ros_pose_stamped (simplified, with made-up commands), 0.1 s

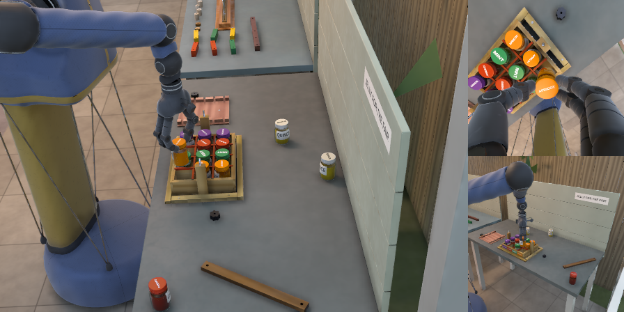R 585 -332 183, 0 0 -100, -50 -87 0, 35, tips 0 -30 176, 15 27 177, -15 29 178. Base. Camera 1214 -1734 1185, -25 78 -58, 96 27 -6
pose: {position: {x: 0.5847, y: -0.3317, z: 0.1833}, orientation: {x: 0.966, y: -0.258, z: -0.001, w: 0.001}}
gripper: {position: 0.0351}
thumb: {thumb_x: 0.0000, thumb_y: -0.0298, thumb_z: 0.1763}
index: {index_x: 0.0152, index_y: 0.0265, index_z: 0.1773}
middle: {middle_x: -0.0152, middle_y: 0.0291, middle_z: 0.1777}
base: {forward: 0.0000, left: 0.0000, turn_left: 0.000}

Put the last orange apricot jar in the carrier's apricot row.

pose: {position: {x: 0.5846, y: -0.3314, z: 0.1788}, orientation: {x: 0.966, y: -0.258, z: -0.001, w: 0.001}}
gripper: {position: 0.0202}
thumb: {thumb_x: 0.0000, thumb_y: -0.0171, thumb_z: 0.1724}
index: {index_x: 0.0152, index_y: 0.0172, index_z: 0.1745}
middle: {middle_x: -0.0152, middle_y: 0.0187, middle_z: 0.1748}
base: {forward: -0.0001, left: 0.0001, turn_left: 0.000}
